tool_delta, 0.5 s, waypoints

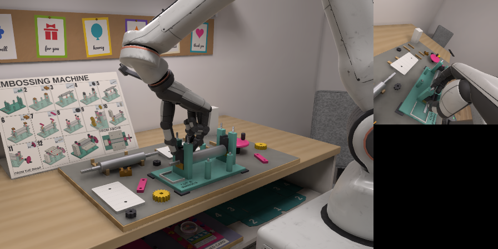R -7 300 865, 1 100 1, 79 -1 61, 32, tips 21 40 177, 34 93 179, 9 93 178, -14 57 93, -31 56 84. Base. Camera 415, 0 27 96, 100 -2 0

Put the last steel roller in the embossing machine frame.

R529484425503501456503t500498500i500502500m500502500r500499501l501499500 B500500500
